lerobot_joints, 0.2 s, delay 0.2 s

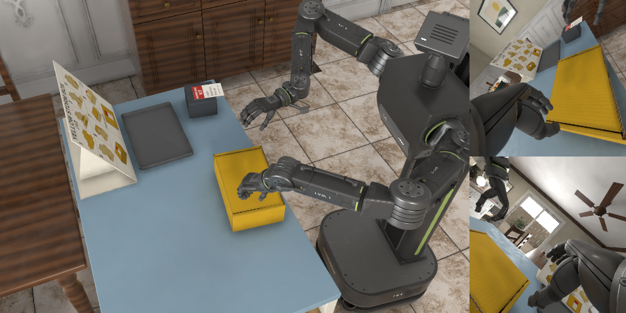R joints 111 56 -121 130 3 -51 102, 552 -128 1001, 61 20 -77, 73 24 64, 70, tips 13 -2 104, 18 81 105, 3 80 105, -10 81 102, -23 82 89. L joints 105 37 -106 80 110 -49 -12, 620 125 976, 0 0 -100, -64 76 0, 24, tips 13 -21 105, 18 -57 105, 4 -57 106, -10 -58 102, -23 -60 92. Torso joints 650. Base. Camera 867 900 2046, -16 -65 -74, -97 25 -1
{"right_j1.pos": 110.7, "right_j2.pos": 56.5, "right_j3.pos": -121.1, "right_j4.pos": 129.9, "right_j5.pos": 2.5, "right_j6.pos": -50.7, "right_j7.pos": 102.4, "right_grip.pos": 87, "right_thumb_x.pos": 12.8, "right_thumb_y.pos": -2.2, "right_thumb_z.pos": 104.3, "right_index_x.pos": 17.7, "right_index_y.pos": 80.9, "right_index_z.pos": 104.9, "right_middle_x.pos": 3.5, "right_middle_y.pos": 80.2, "right_middle_z.pos": 104.9, "right_ring_x.pos": -10.2, "right_ring_y.pos": 80.8, "right_ring_z.pos": 102.3, "right_little_x.pos": -23.2, "right_little_y.pos": 81.7, "right_little_z.pos": 88.9, "left_j1.pos": 104.9, "left_j2.pos": 37.1, "left_j3.pos": -105.6, "left_j4.pos": 80.0, "left_j5.pos": 109.8, "left_j6.pos": -49.3, "left_j7.pos": -11.8, "left_grip.pos": 30, "left_thumb_x.pos": 13.0, "left_thumb_y.pos": -20.8, "left_thumb_z.pos": 104.6, "left_index_x.pos": 17.6, "left_index_y.pos": -57.1, "left_index_z.pos": 105.3, "left_middle_x.pos": 3.7, "left_middle_y.pos": -57.5, "left_middle_z.pos": 105.7, "left_ring_x.pos": -10.2, "left_ring_y.pos": -58.1, "left_ring_z.pos": 102.2, "left_little_x.pos": -23.2, "left_little_y.pos": -59.8, "left_little_z.pos": 91.9, "t1.pos": 649.7, "forward.pos": 0.0, "left.pos": 0.0, "turn_left.pos": 0.0}

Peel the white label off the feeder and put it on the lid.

{"right_j1.pos": 110.8, "right_j2.pos": 56.1, "right_j3.pos": -121.1, "right_j4.pos": 129.9, "right_j5.pos": 2.7, "right_j6.pos": -51.1, "right_j7.pos": 102.4, "right_grip.pos": 87, "right_thumb_x.pos": 13.0, "right_thumb_y.pos": -2.2, "right_thumb_z.pos": 104.3, "right_index_x.pos": 17.7, "right_index_y.pos": 81.0, "right_index_z.pos": 104.9, "right_middle_x.pos": 3.5, "right_middle_y.pos": 80.4, "right_middle_z.pos": 105.0, "right_ring_x.pos": -10.2, "right_ring_y.pos": 81.1, "right_ring_z.pos": 101.6, "right_little_x.pos": -23.1, "right_little_y.pos": 81.8, "right_little_z.pos": 88.9, "left_j1.pos": 104.9, "left_j2.pos": 37.2, "left_j3.pos": -105.5, "left_j4.pos": 80.0, "left_j5.pos": 109.9, "left_j6.pos": -49.4, "left_j7.pos": -12.1, "left_grip.pos": 30, "left_thumb_x.pos": 13.1, "left_thumb_y.pos": -20.5, "left_thumb_z.pos": 104.7, "left_index_x.pos": 17.6, "left_index_y.pos": -56.7, "left_index_z.pos": 105.0, "left_middle_x.pos": 3.7, "left_middle_y.pos": -57.4, "left_middle_z.pos": 105.7, "left_ring_x.pos": -10.2, "left_ring_y.pos": -58.7, "left_ring_z.pos": 102.2, "left_little_x.pos": -23.1, "left_little_y.pos": -59.7, "left_little_z.pos": 91.8, "t1.pos": 649.7, "forward.pos": 3.1, "left.pos": -70.4, "turn_left.pos": 0.1}
